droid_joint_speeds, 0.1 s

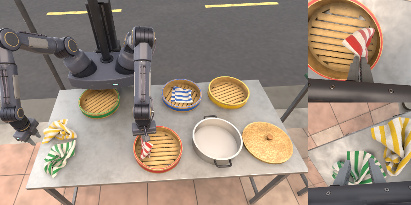R joints 14 45 -4 85 -24 47 -74, 520 -339 880, -1 -1 -100, -96 28 1, 36. L joints -4 53 -12 78 -14 50 9, 569 227 888, 0 0 -100, 5 -100 0, 3. Torso joints 565. Base. Camera 1113 254 1796, -65 3 -76, 7 100 -2

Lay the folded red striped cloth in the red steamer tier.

[0.00, 0.00, 0.00, 0.00, 0.00, 0.00, 0.00, 0.67, 0.14, 0.03, 0.05, 0.00, 0.04, -0.07, -0.11, 1.00, 0.000, 0.000, 0.000, 0.00]
